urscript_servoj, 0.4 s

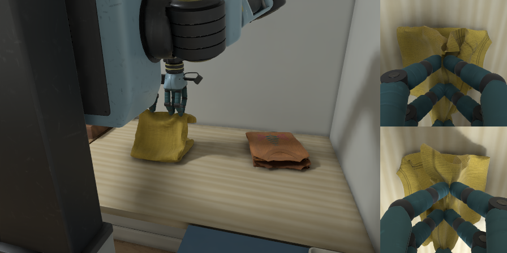R joints 106 24 -119 103 -83 65 76, 443 -63 160, 5 0 -100, -100 2 -5, 0, tips 19 -1 131, 19 14 131, -19 7 133, -19 -7 133. L joints 86 26 -96 101 -98 82 74, 445 47 161, 4 -1 -100, 100 -2 4, 0, tips 19 7 131, 19 -8 133, -19 -3 132, -19 6 132. Torso joints 756. Base. Camera -401 -365 465, 89 27 -38, 28 -96 -2
servoj([1.8485, 0.4117, -2.0739, 1.8020, -1.4441, 1.1263, 1.3276]) # right
rq_move(255) # right
set_thumb([0.019, -0.001, 0.131]) # right
set_index([0.019, 0.014, 0.131]) # right
set_middle([-0.019, 0.007, 0.133]) # right
set_ring([-0.019, -0.007, 0.133]) # right
servoj([1.4951, 0.4586, -1.6757, 1.7609, -1.7091, 1.4305, 1.2953]) # left
rq_move(255) # left
set_thumb([0.019, 0.007, 0.131]) # left
set_index([0.019, -0.008, 0.133]) # left
set_middle([-0.019, -0.003, 0.132]) # left
set_ring([-0.019, 0.006, 0.132]) # left
set_torso([0.756])
set_base([0.000, 0.000, 0.0000])

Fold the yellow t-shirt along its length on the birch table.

servoj([1.8947, 0.4435, -2.0501, 1.9128, -1.4141, 1.1623, 1.3903]) # right
set_thumb([0.018, 0.028, 0.109]) # right
set_index([0.019, -0.030, 0.098]) # right
set_middle([-0.019, -0.037, 0.094]) # right
set_ring([-0.019, 0.037, 0.093]) # right
servoj([1.5182, 0.4881, -1.6505, 1.8684, -1.6645, 1.4769, 1.3649]) # left
set_thumb([0.019, -0.024, 0.110]) # left
set_index([0.019, 0.038, 0.094]) # left
set_middle([-0.019, 0.038, 0.093]) # left
set_ring([-0.019, -0.036, 0.095]) # left
set_base([0.000, 0.000, 0.0005])
